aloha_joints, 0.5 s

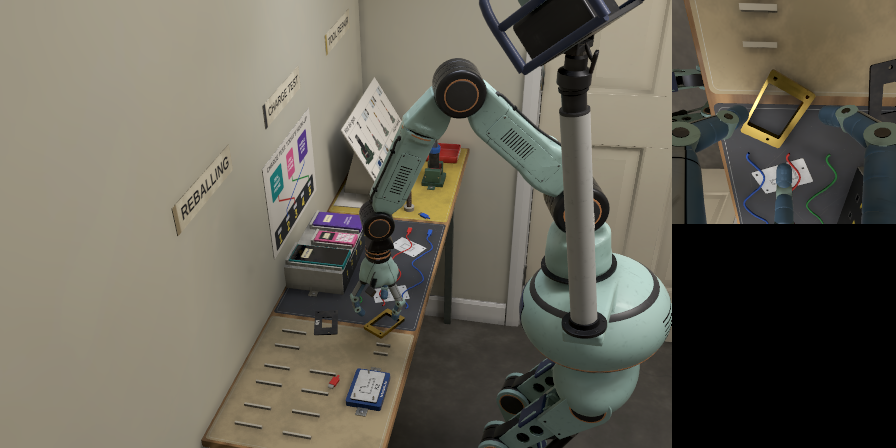R joints -25 30 118 -9 25 51, 370 182 830, 0 0 -100, 95 -32 0, 77, tips 0 -47 147, 40 23 146, -40 24 146. Torso joints 264. Base. Camera -209 1445 1958, 40 -74 -54, -90 -44 -6
[-0.430, 0.528, 2.053, -0.153, 0.430, 0.891, 0.54, 0.000, -0.047, 0.147, 0.040, 0.023, 0.146, -0.040, 0.024, 0.146, 0.264, 0.000, 0.000, 0.000]

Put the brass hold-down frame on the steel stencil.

[-0.430, 0.552, 2.048, -0.167, 0.411, 0.906, 0.55, 0.000, -0.047, 0.147, 0.040, 0.023, 0.147, -0.041, 0.024, 0.146, 0.264, 0.000, 0.000, 0.000]
